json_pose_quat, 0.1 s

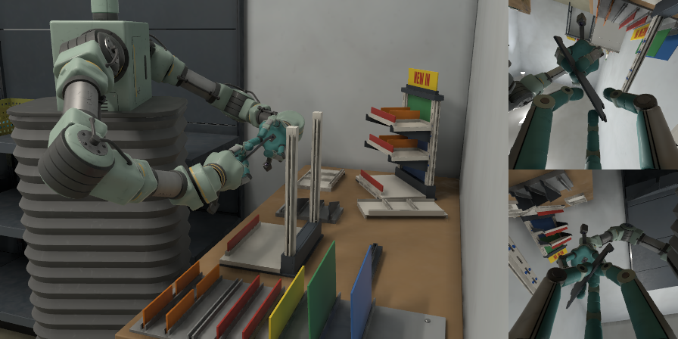R 362 -125 960, 36 93 0, -66 26 70, 0, tips 0 -9 146, 5 4 146, -5 4 145. L 408 -112 997, -35 -93 -1, 67 -24 -71, 36, tips 0 26 147, 22 -13 146, -23 -13 146. Base. Camera 394 -1348 1260, 0 97 -25, 100 0 0
{"right": {"position": [0.362, -0.125, 0.960], "rotation": [0.387, -0.148, 0.692, 0.592], "gripper": 0.000, "thumb": [0.000, -0.009, 0.146], "index": [0.005, 0.004, 0.146], "middle": [-0.005, 0.004, 0.145]}, "left": {"position": [0.408, -0.112, 0.997], "rotation": [0.148, 0.387, 0.597, -0.687], "gripper": 0.036, "thumb": [0.000, 0.026, 0.147], "index": [0.022, -0.013, 0.146], "middle": [-0.023, -0.013, 0.146]}, "base": [0.000, 0.000, 0.000]}

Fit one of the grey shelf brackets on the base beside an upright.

{"right": {"position": [0.359, -0.136, 0.960], "rotation": [0.383, -0.148, 0.696, 0.589], "gripper": 0.025, "thumb": [0.000, 0.015, 0.131], "index": [-0.020, -0.012, 0.123], "middle": [0.021, -0.012, 0.123]}, "left": {"position": [0.416, -0.089, 0.996], "rotation": [0.150, 0.393, 0.600, -0.681], "thumb": [0.000, 0.026, 0.146]}}
